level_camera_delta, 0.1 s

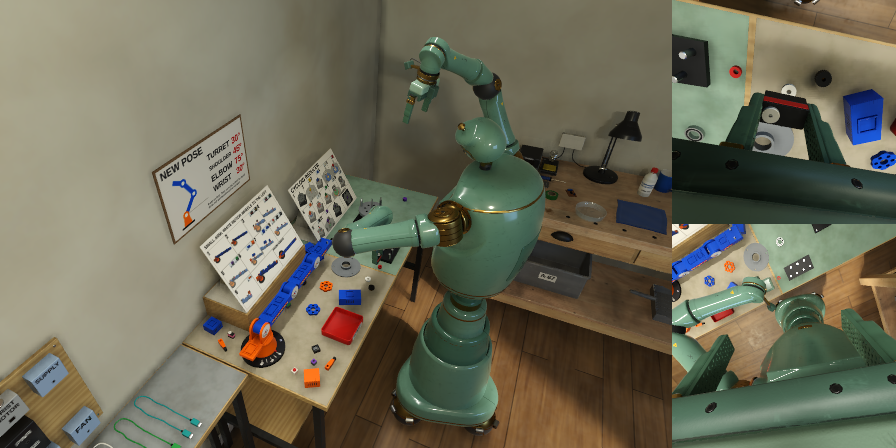R 263 636 1411, -15 98 12, 63 0 78, 110. L 157 1228 1347, -1 100 -1, -47 -1 -88, 41. Base. Camera 1354, -1 62 79, 100 1 0

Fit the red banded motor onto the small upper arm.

R499500499500500500500 L499500499500500500490 B497535481
